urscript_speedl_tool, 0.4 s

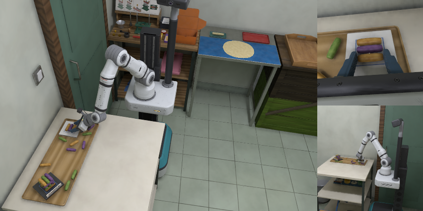R -465 1314 1098, -77 62 14, 17 -1 99, 53. Base. Camera 2180, 3 71 71, 100 -5 0

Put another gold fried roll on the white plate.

speedl(in_tool([0.000, 0.001, 0.001, 0.00, 0.00, 0.00]), a=5)
rq_move(98)
set_base([0.000, 0.000, 0.000])
